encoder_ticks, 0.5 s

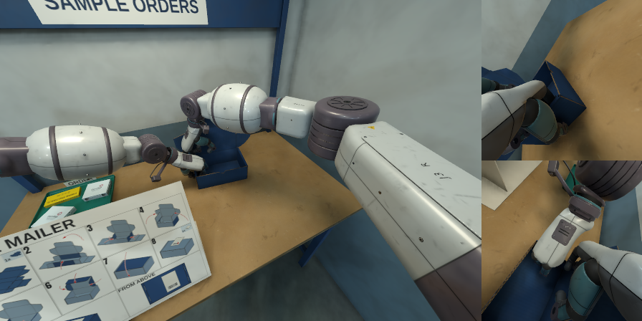R joints 117 2 -95 67 90 -69 -45, 803 202 107, 32 -36 -87, -20 88 -44, 32, tips 24 26 133, 23 101 138, 8 55 93. L joints 122 59 -115 106 86 -27 -32, 746 239 29, 33 11 -94, -31 95 0, 3, tips 22 -48 152, 30 -72 154, 6 -72 153. Torso joints 425. Base. Head 3 40. Camera 226 5 567, 76 4 -64, 5 -100 0
3383,2074,967,2812,3066,1262,1539,32,24,26,133,23,101,138,8,55,93,3434,2722,745,3249,3031,1738,1681,3,22,-48,152,30,-72,154,6,-72,153,425,0,0,2048,2081,2503

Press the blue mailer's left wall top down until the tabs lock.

3386,2226,1031,2984,3106,1295,1569,28,24,25,133,24,92,135,8,54,93,3432,2720,744,3246,3030,1739,1682,0,27,-75,140,29,-56,148,7,-61,148,425,0,0,2048,2081,2503
